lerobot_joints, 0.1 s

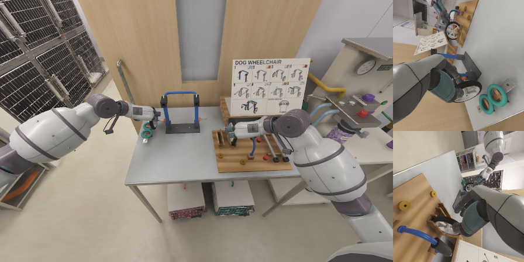R joints 17 42 -7 125 65 -66 -72, 584 -226 1023, 66 0 -75, 0 100 0, 29, tips 21 33 153, 33 83 154, 9 83 154. L joints 53 56 -51 106 76 -42 -68, 719 213 1019, 67 0 -74, 1 100 0, 12, tips 21 -42 153, 33 -75 154, 9 -75 154. Torso joints 557. Head -3 47. Camera 124 -4 1537, 68 -3 -73, -5 -100 0
{"right_j1.pos": 17.4, "right_j2.pos": 42.2, "right_j3.pos": -7.4, "right_j4.pos": 125.4, "right_j5.pos": 64.6, "right_j6.pos": -66.4, "right_j7.pos": -71.9, "right_grip.pos": 25, "right_thumb_x.pos": 21.1, "right_thumb_y.pos": 33.0, "right_thumb_z.pos": 152.9, "right_index_x.pos": 33.5, "right_index_y.pos": 83.0, "right_index_z.pos": 154.4, "right_middle_x.pos": 9.1, "right_middle_y.pos": 82.8, "right_middle_z.pos": 154.1, "left_j1.pos": 53.4, "left_j2.pos": 55.9, "left_j3.pos": -50.9, "left_j4.pos": 106.4, "left_j5.pos": 76.1, "left_j6.pos": -42.4, "left_j7.pos": -68.2, "left_grip.pos": 10, "left_thumb_x.pos": 21.3, "left_thumb_y.pos": -42.5, "left_thumb_z.pos": 152.7, "left_index_x.pos": 32.8, "left_index_y.pos": -75.0, "left_index_z.pos": 154.1, "left_middle_x.pos": 8.7, "left_middle_y.pos": -74.8, "left_middle_z.pos": 153.9, "t1.pos": 556.8, "pan.pos": -2.9, "tilt.pos": 47.0}

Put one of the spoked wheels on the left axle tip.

{"right_j1.pos": 17.4, "right_j2.pos": 42.2, "right_j3.pos": -7.4, "right_j4.pos": 125.4, "right_j5.pos": 64.6, "right_j6.pos": -66.4, "right_j7.pos": -72.0, "right_grip.pos": 25, "right_thumb_x.pos": 20.8, "right_thumb_y.pos": 33.1, "right_thumb_z.pos": 153.2, "right_index_x.pos": 33.4, "right_index_y.pos": 83.5, "right_index_z.pos": 154.4, "right_middle_x.pos": 9.1, "right_middle_y.pos": 82.8, "right_middle_z.pos": 154.1, "left_j1.pos": 52.7, "left_j2.pos": 55.2, "left_j3.pos": -51.3, "left_j4.pos": 105.8, "left_j5.pos": 75.8, "left_j6.pos": -41.7, "left_j7.pos": -69.1, "left_grip.pos": 0, "left_thumb_x.pos": 24.5, "left_thumb_y.pos": -70.1, "left_thumb_z.pos": 142.1, "left_index_x.pos": 31.4, "left_index_y.pos": -62.9, "left_index_z.pos": 149.7, "left_middle_x.pos": 7.9, "left_middle_y.pos": -62.1, "left_middle_z.pos": 148.3, "t1.pos": 556.9, "pan.pos": -2.9, "tilt.pos": 46.9}
